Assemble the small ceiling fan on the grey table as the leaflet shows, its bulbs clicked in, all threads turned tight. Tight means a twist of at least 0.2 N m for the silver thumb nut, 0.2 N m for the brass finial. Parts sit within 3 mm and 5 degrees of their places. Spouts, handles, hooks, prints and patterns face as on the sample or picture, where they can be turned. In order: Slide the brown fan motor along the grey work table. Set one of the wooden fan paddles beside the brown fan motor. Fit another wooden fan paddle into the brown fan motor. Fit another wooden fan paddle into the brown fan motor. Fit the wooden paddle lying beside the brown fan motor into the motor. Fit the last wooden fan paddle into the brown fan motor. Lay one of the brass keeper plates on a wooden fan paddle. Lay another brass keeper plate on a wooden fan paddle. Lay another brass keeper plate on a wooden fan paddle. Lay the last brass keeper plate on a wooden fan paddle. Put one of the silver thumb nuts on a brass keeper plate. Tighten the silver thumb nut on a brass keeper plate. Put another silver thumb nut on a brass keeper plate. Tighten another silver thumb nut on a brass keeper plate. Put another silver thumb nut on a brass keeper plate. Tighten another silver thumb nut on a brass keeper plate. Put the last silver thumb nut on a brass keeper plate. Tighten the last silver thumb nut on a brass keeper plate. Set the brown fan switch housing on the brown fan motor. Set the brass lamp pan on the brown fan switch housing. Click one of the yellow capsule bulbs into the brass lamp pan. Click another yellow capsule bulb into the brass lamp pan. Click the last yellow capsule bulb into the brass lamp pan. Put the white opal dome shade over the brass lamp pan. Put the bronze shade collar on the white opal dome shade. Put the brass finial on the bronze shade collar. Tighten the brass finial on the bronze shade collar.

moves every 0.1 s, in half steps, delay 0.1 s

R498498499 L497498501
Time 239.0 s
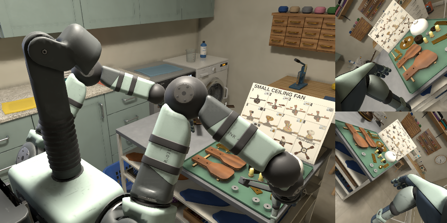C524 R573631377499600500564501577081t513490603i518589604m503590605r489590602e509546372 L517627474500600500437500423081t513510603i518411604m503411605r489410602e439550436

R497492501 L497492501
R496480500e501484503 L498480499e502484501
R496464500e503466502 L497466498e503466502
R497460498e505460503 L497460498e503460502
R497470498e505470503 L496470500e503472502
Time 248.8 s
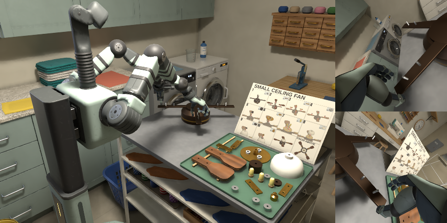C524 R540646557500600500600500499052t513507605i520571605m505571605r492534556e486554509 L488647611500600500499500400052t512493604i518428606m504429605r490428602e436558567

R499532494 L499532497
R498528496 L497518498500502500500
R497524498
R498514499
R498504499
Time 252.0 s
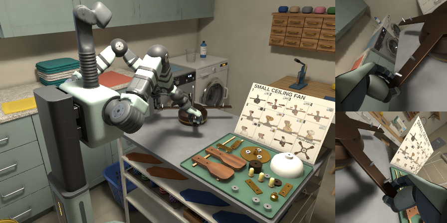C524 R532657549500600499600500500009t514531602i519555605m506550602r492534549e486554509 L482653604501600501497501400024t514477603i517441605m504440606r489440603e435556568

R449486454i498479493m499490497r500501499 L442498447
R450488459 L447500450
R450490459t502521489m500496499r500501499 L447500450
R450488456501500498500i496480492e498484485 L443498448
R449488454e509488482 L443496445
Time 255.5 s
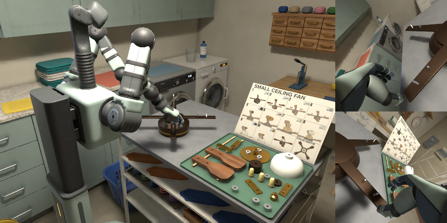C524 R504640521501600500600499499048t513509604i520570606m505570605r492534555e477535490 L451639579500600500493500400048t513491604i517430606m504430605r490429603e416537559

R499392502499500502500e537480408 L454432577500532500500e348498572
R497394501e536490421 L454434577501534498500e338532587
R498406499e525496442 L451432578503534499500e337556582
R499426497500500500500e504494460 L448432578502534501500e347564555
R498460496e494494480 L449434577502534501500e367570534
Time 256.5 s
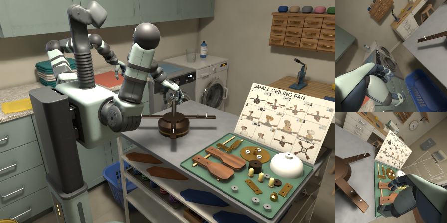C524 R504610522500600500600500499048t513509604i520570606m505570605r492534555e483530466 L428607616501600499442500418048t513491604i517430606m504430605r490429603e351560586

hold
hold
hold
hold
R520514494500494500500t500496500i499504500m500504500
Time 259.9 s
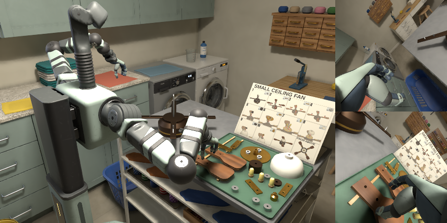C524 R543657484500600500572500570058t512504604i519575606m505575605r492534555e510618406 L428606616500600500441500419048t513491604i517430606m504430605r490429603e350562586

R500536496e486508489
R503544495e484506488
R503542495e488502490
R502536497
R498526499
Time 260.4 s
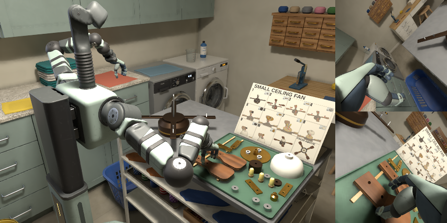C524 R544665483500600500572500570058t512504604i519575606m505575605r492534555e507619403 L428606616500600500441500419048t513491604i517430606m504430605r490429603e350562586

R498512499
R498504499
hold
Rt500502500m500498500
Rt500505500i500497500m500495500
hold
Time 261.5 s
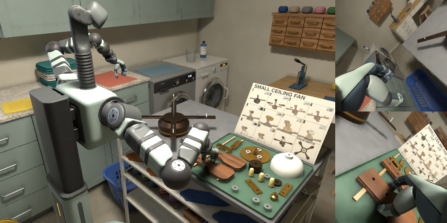C524 R544669483500600500572500570045t513511605i520570606m505567605r492534555e506620403 L428606616500600500441500419048t513491604i517430606m504430605r490429603e350562586

Rt500499500i500495500m500501500
Ri500495500m500501500
Ri500494500
Rt500505499i499498499m500497499
Rt501514499i499495499m500493499r500500498
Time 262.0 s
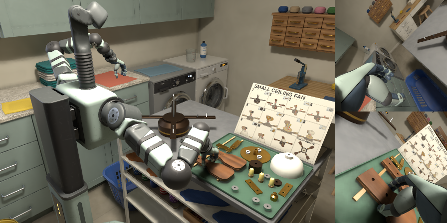C524 R544669483500600500572500570043t512510605i520564606m505566605r492534555e506620403 L428606616500600500441500419048t513491604i517430606m504430605r490429603e350562586

Rt502523496i499492498m500490497
Rt502523495i499490498m499490497r500500497
Rt502523495i499488498m499489497
Rr500500498
Rt501522495r500500498
Rr500500498
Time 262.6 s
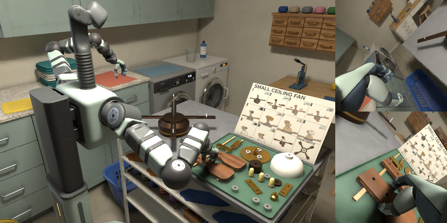C524 R544669483500600500572500570039t513513604i520564605m505564605r492534552e506620403 L428606616500600500441500419048t513491604i517430606m504430605r490429603e350562586

R498498499
R497488501r500500498
R497476508500502500500e518462505
R494466529498510499500e550408522
R490458550497516498500r500501498
R488454564497522498500e579334588
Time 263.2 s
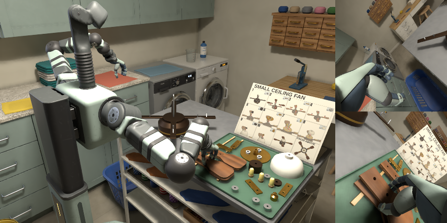C524 R544665486500600500574500568039t512513604i520564605m505564605r492534549e511611405 L428606616500600500441500419048t513491604i517430606m504430605r490429603e350562586

R486452571498524499500e566346617
R478450580500524500500e548360641
R477442582499526497500r500501499
R467440578498528496500
R455436575499530497500 L497498498
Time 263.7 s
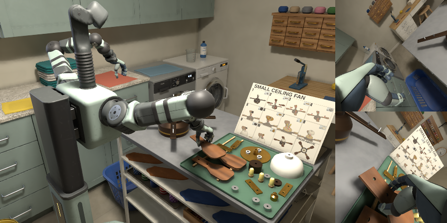C524 R539653505501600498586501551039t512513604i520564605m505564605r492535547e525572436 L428606616500600500441500419048t513491604i517430606m504430605r490429603e350562586

R442436565498532499500e444400642
R431438553498530499500e417400625
R422438541498530499500e403412602
R417440530498528499500e404432577
R416446525497528501500e407448562
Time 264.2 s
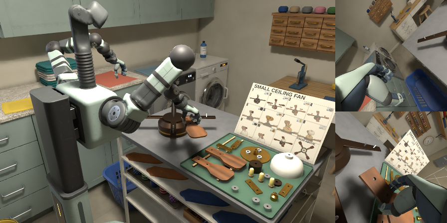C524 R523637521501600495596500527039t512513604i520564605m505564605r492536547e509546470 L428606617500600500441500419048t513491604i517430606m504430605r490429603e350562586

R416450525497530501500
R432472521497528501500
R458508511497522501500e448494548
R483524504499514502500e467502538
R497514498
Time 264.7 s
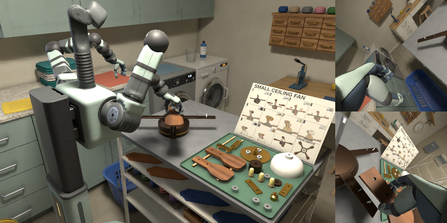C524 R505629527500600492600500502039t512513604i520564605m505564605r492536547e489537484 L427606617500600500441500419048t513491604i517430606m504430605r490429603e350562586

R500504496500502500500
hold
R499498497500500500500
R499506497
R503524492
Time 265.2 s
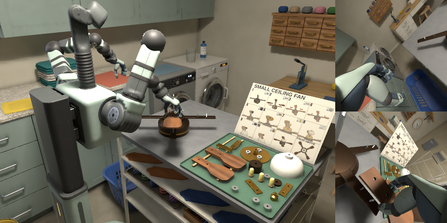C524 R504631527500600492600500499039t512513604i520564605m505564605r492536547e487537487 L428606616500600500441500419048t513491604i517430606m504430605r490429603e350562586

R504542486502500501500
R505554482
R503554483
R502544489
R500526493500502500500
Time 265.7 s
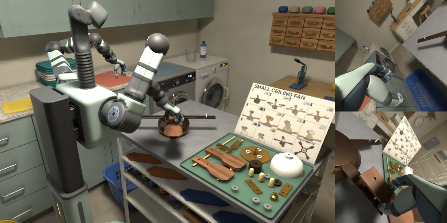C524 R505642525499600493600501499039t512513604i520564605m505564605r492536547e490542492 L428606617500600500441500419048t513491604i517430606m504430605r490429603e350562586

R499510494
hold
hold
hold
hold
R502500497
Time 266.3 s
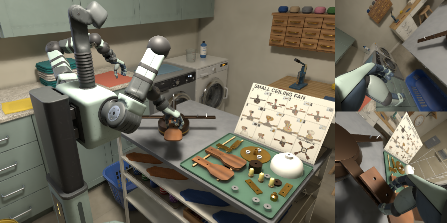C524 R505646524499600493600501498039t512513604i520564605m505564605r492536547e491544494 L428606616500600500441500419048t513491604i517430606m504430605r490429603e350562586

hold
hold
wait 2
R499502497
R499508497
R499512497
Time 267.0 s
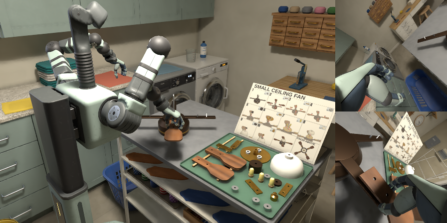C524 R505646524499600493600501498039t512513604i520564605m505564605r492536547e491544494 L428606617500600500441500419048t513491604i517430606m504430605r490429603e350562586

R499508497
R499504497
Ri499493498m500487496
hold
R499500497
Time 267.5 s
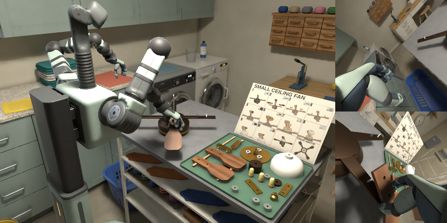C524 R505648524499600492600501498036t512514604i520560605m505564605r492536547e492545496 L428606617500600500441500419048t513491604i517430606m504430605r490429603e350562586

R499508497
R499516497
R501514498t501519495i499492499m500490498
R501506498502498501500t500510498i500491499m500495500
Ri500491499
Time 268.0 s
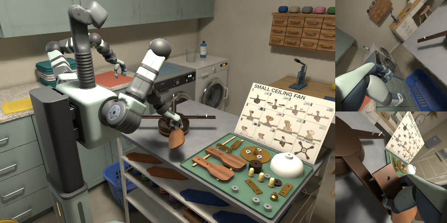C524 R505650524499600492600501498013t513528602i519555604m505552602r492536546e492547498 L428606617500600500441500419048t513491604i517430606m504430605r490429603e350562586

Rt501511497i499491499m500496500
Rt501514496m500496500
R502508497t502515495i499493499
R501516498t502512497i500495499
R499514497t502504499i500498500m500501500
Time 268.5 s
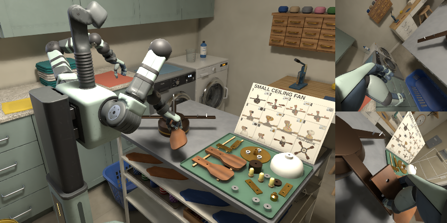C524 R506651524498600493600501499009t510527603i519551604m505546602r492536546e493547498 L428606616500600500441500419048t513491604i517430606m504430605r490429603e350562586

R498508499500500500500t502499500i500501500m500502500
Ri500502500m500503500
Rt502500500m500503500
Rt502499500i500503501
Rt502497500i500505501m500504500
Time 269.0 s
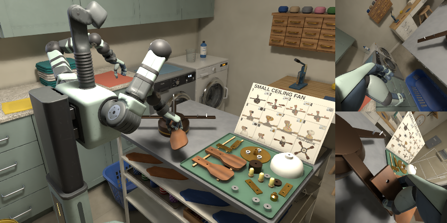C524 R506652524499600493600501499013t510525603i519551603m505549602r492536546e492548499 L428606616500600500441500419048t513491604i517430606m504430605r490429603e350562586

Rt503491501i500512502m500510502r500499502
Rt504485502i500519502m500515503r500499504
Rt504478502i500523501m500517503r500499505
Rt505473501i500514501m500515502r500499505
Rt501489500i501505500r500499505
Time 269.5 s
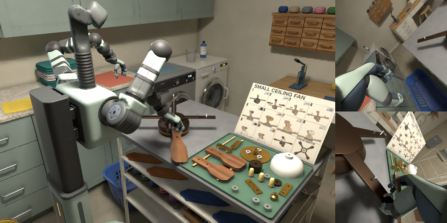C524 R506653524498600493600502499048t513509605i519572605m505566605r492535551e493548499 L428606617500600500441500419048t513491604i517430606m504430605r490429603e350562586

Rt499499500
Rt498505500
R500496496r500500501
R499480497
R503462495t500499500i500501500m500502500
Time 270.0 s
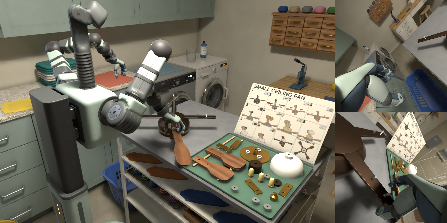C524 R505652524499600493600501499056t513505604i520574605m505573606r492534555e492548499 L428606617500600500441500419048t513491604i517430606m504430605r490429603e350562586

R523460486502492501500t500499500
R548470476502482501500e539484435
R575486464503472499500e563498419
R589502460503468499500e578512407
R594510456504466500500
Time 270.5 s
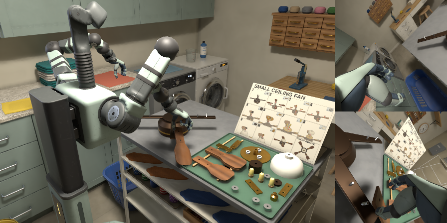C524 R517645519500600494599501514058t513504604i520574605m505575606r492534555e499543485 L428606616500600500441500419048t513491604i517430606m504430605r490429603e350562586

R596510457504466500500
R594510456503464499500
R593510454503464499500
R593510454503464499500
R594510456503464499500
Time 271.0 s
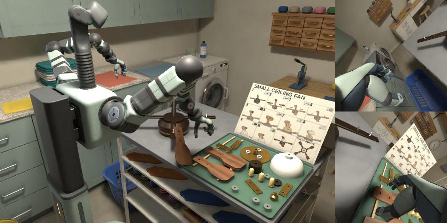C524 R542648509500600497590501544058t513504604i520574605m505575606r492534555e517553451 L428606616500600500441500419048t513491604i517430606m504430605r490429603e350562586

R588516458503464499500
R579522465503466499500e509574423
R553532477503470499500
R525538487501476498500
R505524496
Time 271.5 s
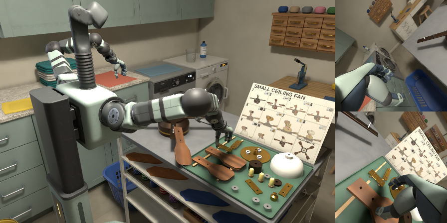C524 R562654501500600500574500567058t513504604i520574605m505575606r492534555e521572426 L428606616500600500441500419048t513491604i517430606m504430605r490429603e350562586

R498508499500496500500
hold
hold
hold
hold
R497498501
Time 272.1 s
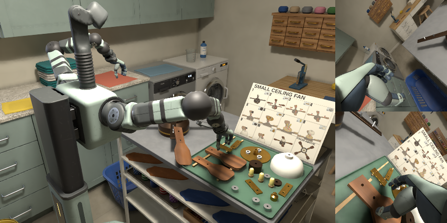C524 R562656501500600500571500570058t513504604i520574605m505575606r492534555e522574425 L428606616500600500441500419048t513491604i517430606m504430605r490429603e350562586

hold
R496498500
hold
R498498499
hold
R498508499
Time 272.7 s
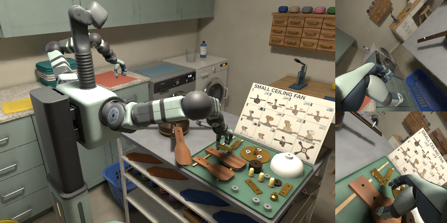C524 R562656501500600500571500570058t513504604i520574605m505575606r492534555e522574426 L428606616500600500441500419048t513491604i517430606m504430605r490429603e350562586

R497528501
R496544502
R496548502500498500500
R496542500
R497534498
